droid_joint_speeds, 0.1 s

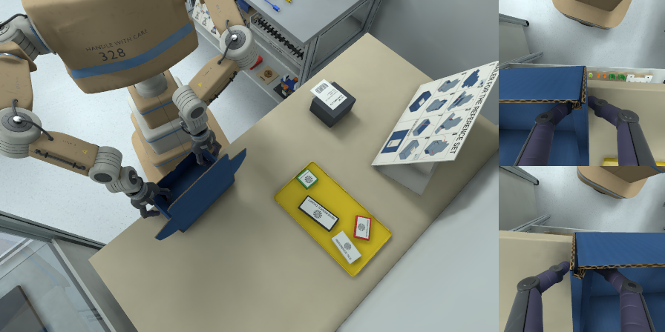R joints 98 13 -126 77 -45 8 50, 497 -155 825, 17 15 -97, -31 95 9, 35, tips 0 -26 146, 0 26 147. L joints 89 -1 -106 81 -72 -13 100, 425 62 824, 22 0 -98, -30 95 -7, 4, tips 0 15 145, 0 -6 145. Torso joints 491. Base. Camera 873 -12 1860, -33 17 -93, 48 88 -1

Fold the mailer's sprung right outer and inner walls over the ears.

[-0.05, 0.13, 0.03, -0.15, 0.15, 0.26, -0.21, 0.78, 0.000, 0.024, 0.000, 0.000, 0.000, 0.000, 0.00, 0.00, 0.00, 0.00, 0.00, 0.00, 0.00, 1.00, 0.000, 0.050, 0.026, 0.000, -0.064, 0.038, 0.000, 0.000, 0.000, 0.00]
